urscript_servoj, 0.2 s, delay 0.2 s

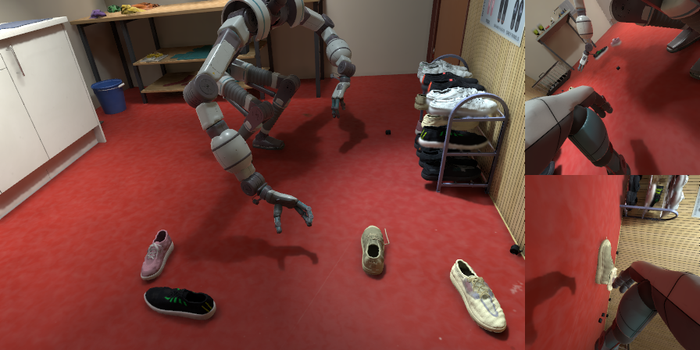R joints 60 70 -70 71 -90 -37 105, 662 -735 155, 63 -62 -47, 70 71 1, 108, tips 21 -6 153, 30 122 155, 5 122 155. L joints 51 71 -48 123 78 -38 -61, 473 249 249, 10 0 -99, 0 100 0, 108, tips 22 6 154, 30 -122 155, 6 -122 154. Torso joints 49. Base. Camera 1256 -1748 1109, -50 70 -51, 85 52 -11
servoj([1.0533, 1.2222, -1.2271, 1.2372, -1.5783, -0.6453, 1.8299]) # right
rq_move(25) # right
set_thumb([0.021, -0.006, 0.153]) # right
set_index([0.030, 0.122, 0.155]) # right
set_middle([0.005, 0.122, 0.155]) # right
servoj([0.8863, 1.2401, -0.8430, 2.1399, 1.3528, -0.6710, -1.0626]) # left
rq_move(23) # left
set_thumb([0.022, 0.006, 0.154]) # left
set_index([0.030, -0.122, 0.155]) # left
set_middle([0.006, -0.122, 0.154]) # left
set_torso([0.049])
set_base([0.000, 0.000, 0.0000])

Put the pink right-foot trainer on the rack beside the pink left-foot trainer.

servoj([1.0523, 1.2237, -1.2261, 1.2407, -1.5754, -0.6472, 1.8247]) # right
set_middle([0.005, 0.122, 0.154]) # right
servoj([0.8852, 1.2413, -0.8429, 2.1394, 1.3558, -0.6684, -1.0662]) # left
set_middle([0.006, -0.123, 0.154]) # left
set_base([-0.085, -0.027, -0.2323])
